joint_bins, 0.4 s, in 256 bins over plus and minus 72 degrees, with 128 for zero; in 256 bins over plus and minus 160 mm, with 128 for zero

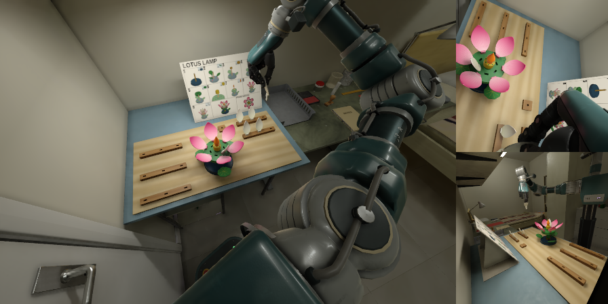R joints 94 85 -69 95 102 -98 -34, 422 -439 336, -19 -24 -95, 66 69 -31, 0, tips 15 38 124, 24 48 125, 6 52 125, -10 43 56, -22 42 51. Torso joints 734. Base. Head -37 55. Camera 109 -50 624, 45 -34 -82, -61 -79 0

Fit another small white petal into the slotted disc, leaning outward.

136 116 120 146 150 124 95 0 128 128 128 128 128 128 128 128 128 128 128 128 128 128 128 126 128 128 128 128 128
